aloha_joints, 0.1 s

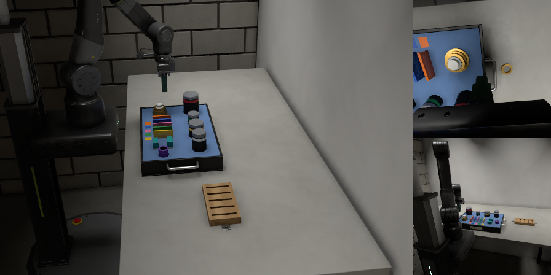R joints -29 22 117 0 42 29, 366 96 137, 0 -1 -100, 0 100 -1, 0. Torso joints 485. Base. Camera 314 -1698 903, 11 87 -49, 99 -13 -1
[-0.510, 0.379, 2.039, -0.007, 0.725, 0.514, 0.00, 0.485, 0.000, 0.000, 0.000]

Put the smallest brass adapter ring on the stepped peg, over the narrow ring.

[-0.539, 0.410, 2.018, -0.007, 0.717, 0.673, 0.36, 0.485, 0.000, 0.000, 0.000]
